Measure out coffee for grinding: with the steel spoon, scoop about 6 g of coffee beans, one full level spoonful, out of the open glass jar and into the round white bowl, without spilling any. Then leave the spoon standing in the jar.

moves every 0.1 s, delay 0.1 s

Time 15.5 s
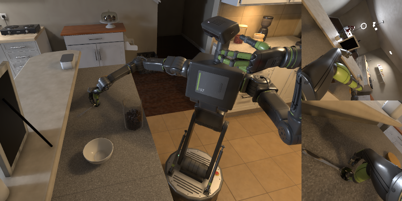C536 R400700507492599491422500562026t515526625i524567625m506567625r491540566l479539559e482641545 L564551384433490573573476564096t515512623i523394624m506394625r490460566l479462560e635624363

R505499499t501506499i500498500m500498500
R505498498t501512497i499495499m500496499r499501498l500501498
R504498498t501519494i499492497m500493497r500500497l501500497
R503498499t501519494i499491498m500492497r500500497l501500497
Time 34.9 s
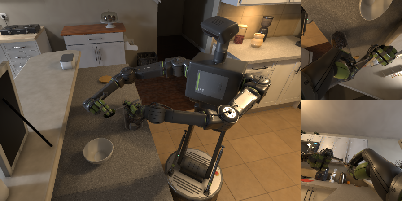C536 R451643411574518435492407465000t514541623i523554624m505555623r490543556l478542551e467638498 L471636422435479573501404473005t517461623i527441625m507442624r491460563l479461557e580630389

Li498497500r500500502l500500502
Lm499498500r500500502
Lt500501500i499499500l500500502
L503499500500501501500e498495502
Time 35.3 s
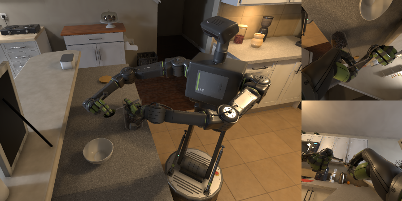C536 R451643411574518436492407465000t514541623i523554624m505555623r490543556l478542551e467638498 L471636422435479573501404473019t515470624i525436625m506436625r490460566l478461559e580630389

L505500499500502503500
L506500498499503505500
L507500498499504507500t500501500
Rm500489495 L507501497500504508500e499503500
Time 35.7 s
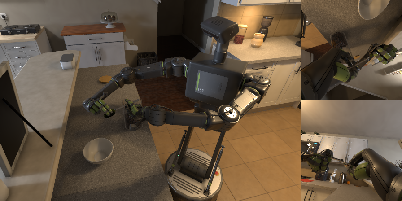C536 R451643411574518436492407465000t514541623i523554624m505555623r490543556l478542551e467638498 L473636421438476575505404473020t515470624i524436625m506436625r490460566l478461560e580629388

L508501497500504507500
L507500497499503506500
L505500499499503504500
L504499500500502503500e496498503
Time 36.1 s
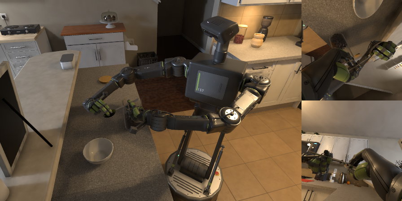C536 R451643411574518436492407465000t514541623i523554624m505555624r490543556l478542551e467638498 L475637420445471578513404473020t515471624i524436625m506436625r490460566l478461560e582631387

hold
hold
hold
L502498501t500499500
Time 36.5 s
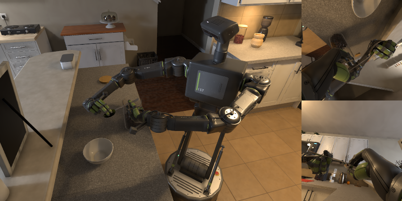C536 R451643411574518436492407465000t514541623i523554624m505555624r490543556l478542551e467638498 L475637420446470579514405473020t515471624i524436625m506436625r490460566l478461560e582631387

L501498502t500494499i499502500m500502500r500500498l501500498
Lt500496500i500504500m500504500r499500500l501500500
Li500504500
Lt500498500i500504500m500504500r500500501l500500501
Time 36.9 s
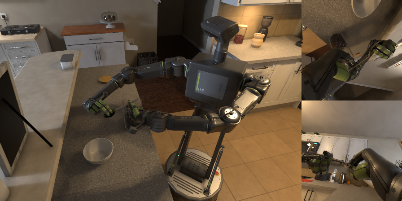C536 R451643411574518436492407465000t514541623i523554624m505555624r490543556l478542551e467638498 L475636420446470579514405473013t515467624i524439625m506439625r490460566l479461559e581631388

Lt500497500i500504500m500504500
Li500504500m500504500
Lt500497500i500505500m500504500
Lt500497500i500505500m500504500
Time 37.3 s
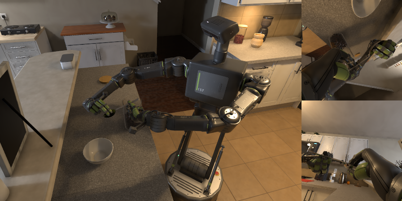C536 R451643411574518436492407465000t514541623i523554624m505555624r490543556l478542551e467638498 L475636420446470579514405473006t515464624i524443625m506443625r490460566l479461560e581631387

Li500505500m500504500
Lt499497500i500502500m500504500
Lt500499500i499502499m500499500
Lt500495498i499503498m500501499r500500499l500500499
Lt501491497i498506498m500503498r500500497l500500497
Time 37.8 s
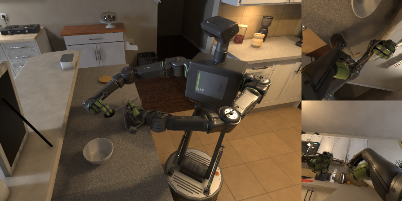C536 R451643411574518436492407465000t514541623i523554624m505555624r490543556l478542551e467638498 L475636420446470579514405473001t515463624i524446626m506447625r490460566l479461560e581631387

Lt501491497l501500497
Lt501491497r500500497
Li499507498m500503499r500500497l501499498
Ll501500498
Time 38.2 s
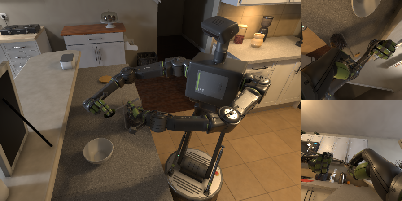C536 R451643411574518436492407465000t514541623i523554624m505555624r490543556l478542551e467638498 L475636420446470579514405473000t515461624i523447626m506447624r490460563l479461557e581631387

Lr500500497l500500498
Lr500500497l500500498
Rt503516494i499492497m500492496
Rt501506498i500497499m500497499 Lr500499498l500499498
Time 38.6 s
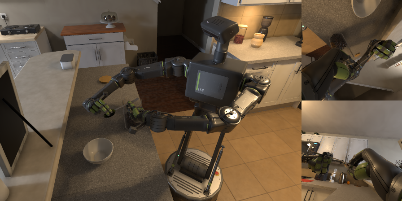C536 R451643411574518436492407465000t514541623i523554624m505555624r490543556l478542551e467638498 L475636420446470579514405473000t516462624i524447626m507448625r490460560l479460554e581631387

Rt500499500i500501500m500501500
Rt500497500i500503500m500503500
Rt500496500i500505500m500505500 Lr499499499l500499499
Rt500485500i501515500m500514500r500498504l501498503
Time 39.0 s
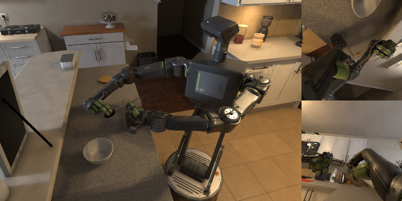C536 R451643411574518436492407465003t515538624i523556625m505556624r490543556l478542551e467638498 L475636420446470579514405473000t516462624i524447626m507448625r491459558l479459552e581631387

Ri500514501m500512501r500499504l501497504
Ri500509501r500498507l500499504 Lr500499499
Rl500499502
Rt500499501m501501500r500500504l500500502
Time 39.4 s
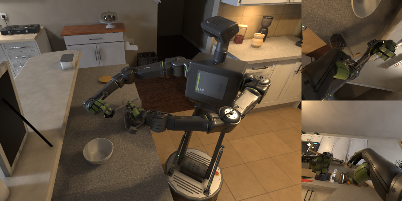C536 R451643411574518436492407465030t514524624i524570625m506569625r490541560l478540555e467638498 L475636420446470579514405473000t516461624i524447626m507448625r490459557l478459552e581631387

R501498501t500498501i500502500m501503500r500500502
R494496507r500500502l500500502
R486494515
R478492521r500500502l500500502 Le497495502
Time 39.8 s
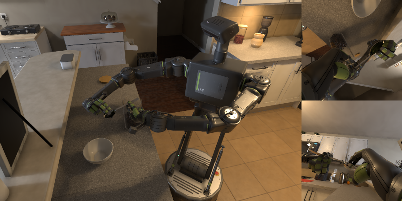C536 R449642413574518436492407465035t514522625i524572626m506572625r490540565l478540557e467638497 L475636420446470579514405473000t516461624i524447626m507448625r490458556l478459551e581631387

R477491522501501499500r500500501 L503499500
R487487512504503495500l501500501e498492503 L504500496498499501500
R499484500507505490500l501500501 L505501494497499502500e502497498
R508482492509507487500 L506502492496499502500e502496498
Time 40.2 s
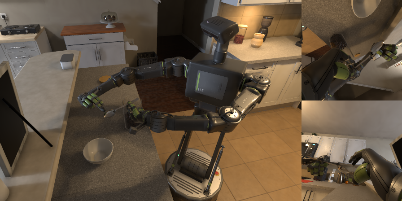C536 R440638419573517434486409461036t514522625i524573626m507572625r490540566l478540559e466635500 L475637419446471579515404474000t516461624i524447626m507448625r490458556l478459551e583629386

R513483488510508487500l500499501 L506502491496498502500e502498497
R515483486511509486500 L505502491496498502500
R515484486511508486500 L504502491496498502500
R514484486510508487500 L504502491496498502500
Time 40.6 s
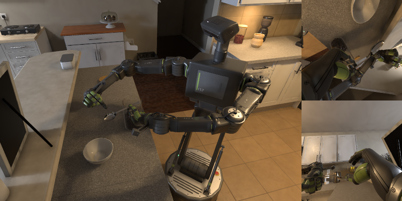C536 R444632414569513429466419453036t514522625i524573626m507572625r490540566l479539560e467630511 L476638415445473579517404479000t516461624i524447626m507448625r490458556l478459551e584629384

R514484486510509487500 L504502492496498502500
R515483486510509486500 L505502491496498502500
R515483486510508486500 L505502491496498502500
R514483486510508487500 L505502492496499502500
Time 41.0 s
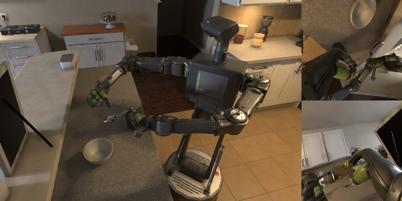C536 R449626408562510423445436447036t514522625i524573626m507572625r490540566l478539560e468627521 L477640411443476579521403486000t516461624i524447626m507448625r490458556l478459551e587628382

R514483486510508487500 L505502491496499502500
R514483486510508486500 L504503490496498503500
R514483485510508486500 L504503491496498503500
R514483485510509487500 L505502492496498502500
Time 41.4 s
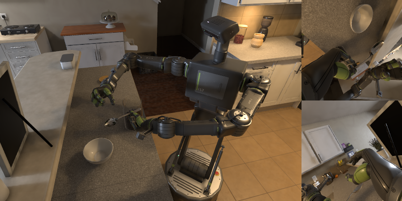C536 R454619401556510417428457446036t514522625i524573626m507572625r490540566l478539560e469625524 L478642407442479579524403492000t516461624i524447626m507448625r490458556l478459551e589629380

R514483485511509487500 L505502492496498502500
R515483485511508487500 L505502491496498502500
R514482485510508487500 L504502492496498502500
R514484485510508486500 L504501491496498502500
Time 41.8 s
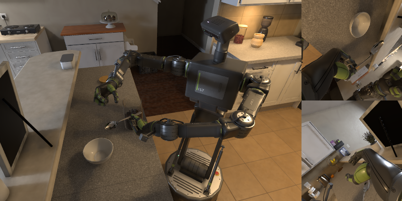C536 R460611393547513412414484452036t514522625i524573626m507572625r490540566l478539560e469617521 L480644402440482578527404499000t516461624i524447626m507448625r490458556l478459551e592629378

R515485486510508486500e498482481 L504502491496498502500
R514488487510507486500e499480482 L504502490496498503500
R513492488511505486500 L504502489495498503500
R510499490511504485500 L502501488494497504500
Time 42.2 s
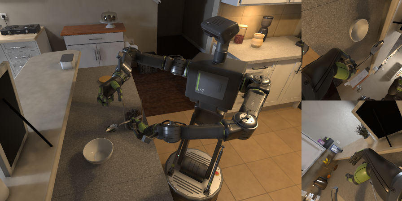C536 R464606388540516410409507460036t514522625i524573626m507572625r490540566l478539560e468612515 L480645399439484578530405504000t516461624i524447626m507448625r490458556l478459551e594629377

R508505492510502485500 L501501487493497504500
R505512494509500484500 L500501486492497504500
R504518497508499484500 L499500484492496505500
R501526500507497484500 L499500483491496505500
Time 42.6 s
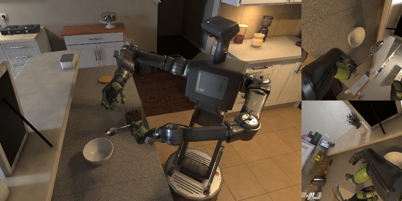C536 R467609384542520411412533466036t514522625i524573626m507572625r490540566l478539560e468607509 L480646393436488576535408515000t516461624i524447626m507448625r490458556l478459551e595629376

R499532502507495484500 L498500482490495506500
R497538505506494484500 L497499481490495506500
R496542507505492483500 L496499481490496506500
R495545508504491484500 L496499482490496506500
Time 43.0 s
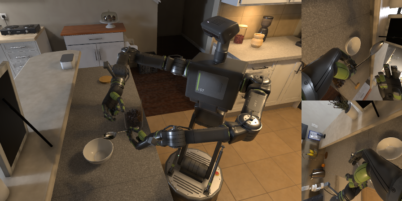C536 R467623385552517416425557466036t514522625i524573626m507572625r490540566l478539560e467611509 L478647384432494573541414530000t516461624i524447626m507448625r490458556l478459551e596629375

R494547508504491484500 L496499482489495507500
R495546507504492484500 L496498481489495507500
R498545506503492484500 L496499481490495506500
R505536500502493487500e498517486 L497499486492496505500
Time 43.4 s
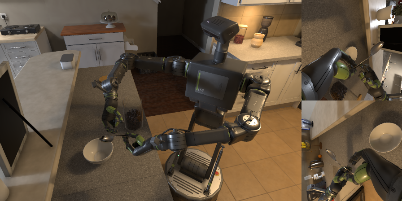C536 R464643388564507424446575462036t514522625i524573626m507572625r490540566l478539560e466620509 L475647376428498569546424546000t516461624i524447626m507448625r490458556l478459551e596630375

R511526493502494491500e499510482 L498499490494497504500
R514512490501497496500 L500498495497498502500
R513503490501499499500 L502498499499499501500
R508499495
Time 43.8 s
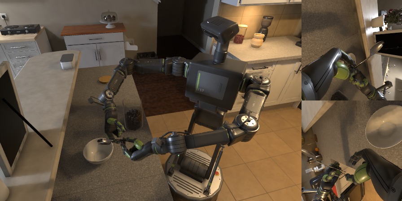C536 R467655386571499429461583460036t514522625i524573626m507572625r490540566l478539560e466625503 L473648371425500566548431554000t516461624i524447626m507448625r490458556l478459551e595631376

R504498499
hold
hold
R507497496501502503500t501504500i500498500m500499500 L502498501
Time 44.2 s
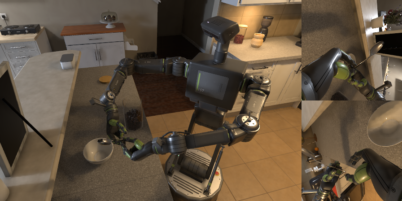C536 R468655385571500430461583460036t514522625i524573626m507572625r490540566l478539560e466625502 L473648371425500566548432555000t516461624i524447626m507448625r490458556l478459551e595631376

R513495492501504505500t501510498i500495499m500496499r500500498l501501498
R517494489501503505500t500505500i500494500m500495500r500499500l501500500
R516496489501502504500t500504500i500495500m500495500r500500501
R514498489i500496500m500496500r500500501l500500501
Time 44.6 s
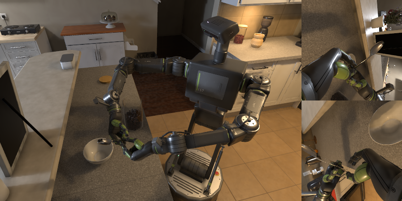C536 R472654382568504427455581463025t515529624i524568625m506569625r490540565l479539559e465622501 L473647371425500566548431555000t516461624i524447626m507448625r490458556l478459551e595631376

R511499492t500503499m500498499
R506499495t501510497i499495498m500495498r500500497l500501498
R503499499t500503500i500499500m500499500r500500499l500500499
Rt501507498i499497499m500497499r500500498l500500498
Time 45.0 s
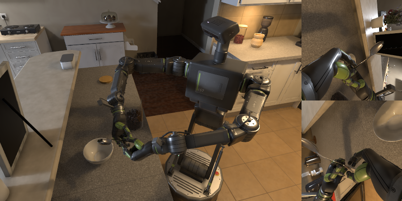C536 R476654378568506427454581463017t515532623i524564625m506565624r490540566l479539559e466621498 L473647371425500566548431555000t516461624i524447626m507448625r490458556l478459551e595631376

Rt501511497i499494499m499495499r500500497l500500497
Rt499498501i500498501m500497501r500500501l500500501
R500497502t499495501i501503501m500502501
R499497503t500497501i501503501m500502501r500501500l501500500 Lt502492497i498506497m499505497r500499499
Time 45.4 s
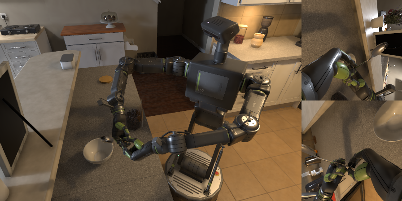C536 R476654378568506427454581464004t516540622i523559624m506560624r490540563l479539557e466621498 L473647371425500566548431555000t515461624i524448626m507447625r490458556l478459551e595631376

R500497502t501507498i500497499m500497499r500500497l501500497
Rr500500497
Rt499495502i500497501m500497501r500500503l500500503 Lt502492498m500503499
Ri500498501m500498501
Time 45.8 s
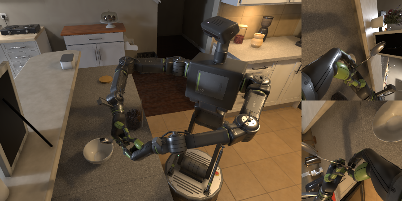C536 R475653378568506427454581464004t516540622i523559624m506559624r490540562l479539556e466621498 L473647371425500566548431555000t515461623i524448625m506448624r490457556l478459551e595631376

Ri500497501m500497501l500500503
Ri500494500m500496501
Ri500494500m500496500
Ri500495500m500495500
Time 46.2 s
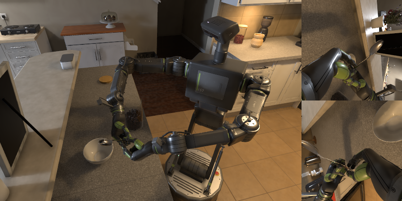C536 R475653378568506427454581464008t515533625i523555626m506556625r490541566l479539560e466621498 L473647371425500566548431555000t516462624i524447625m506448625r490457556l478459551e595631376

Rt501506499i500498499m500498499
Rt501511497i499496498m500497498r500500498l500500498
Rt500506500i500498499m500498500r500499500l500499500
Rt500501499i500497499m500500501
